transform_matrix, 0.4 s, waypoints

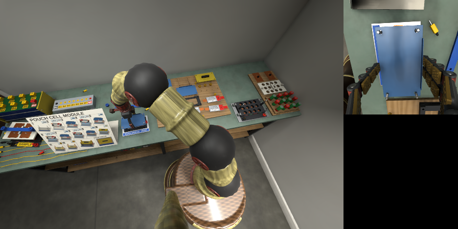R 446 427 87, 0 0 -100, 99 12 0, 93. Camera 39 191 942, 45 -5 -89, -9 -100 0
matrix: -0.116 0.993 -0.004 0.446 0.993 0.116 0.002 0.427 0.002 -0.004 -1.000 0.087; gripper: 0.093

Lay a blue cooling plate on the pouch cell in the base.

matrix: -0.108 0.994 0.001 0.446 0.994 0.108 0.003 0.427 0.003 0.001 -1.000 0.045; gripper: 0.084
